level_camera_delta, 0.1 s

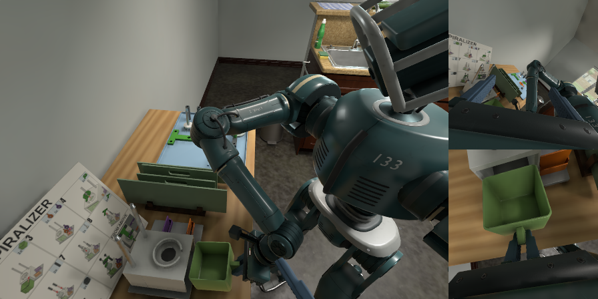R 43 649 248, -45 89 6, 12 0 99, 11. L 22 292 75, -40 10 91, 82 -42 40, 110. Base. Camera 715, 1 66 75, 100 -1 0

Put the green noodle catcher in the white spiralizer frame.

R501507501501499511489 L500500500 B500500500
